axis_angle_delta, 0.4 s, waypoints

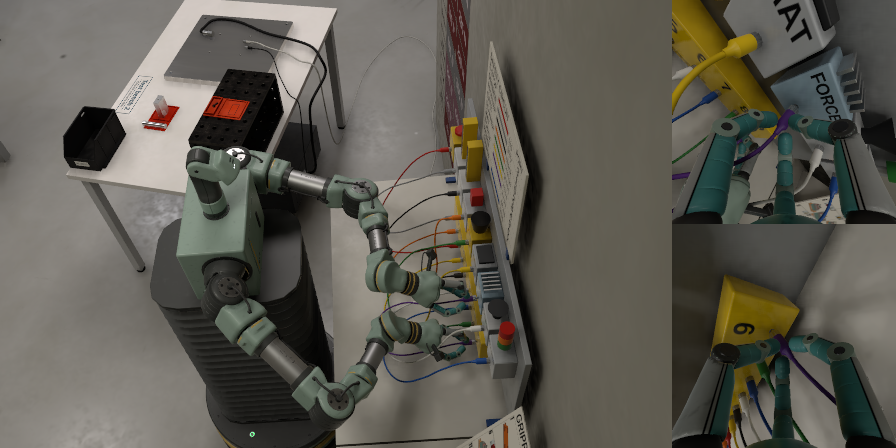R 635 -218 869, 84 5 -54, -54 8 -84, 15, tips 0 -14 144, 15 7 144, -15 7 144. L 634 -178 1034, 84 -1 -54, 54 -1 84, 17, tips 0 14 144, 16 -8 144, -16 -7 144. Base. Camera 447 -1101 2553, -7 62 -78, 99 -2 -11

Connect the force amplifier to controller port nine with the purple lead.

right position: -1.0 0.0 -0.7; rotation: 0.00 -1.00 -0.09 10.0; gripper: 2.2; thumb: 0.0 -0.5 0.3; index: 0.1 0.3 0.2; middle: -0.2 0.2 0.2
left position: -1.0 -0.1 -0.7; rotation: 0.00 -1.00 0.04 10.7; gripper: 2.3; thumb: 0.0 0.5 0.3; index: 0.1 -0.2 0.2; middle: -0.1 -0.2 0.2
base: 0.0 0.0 0.0
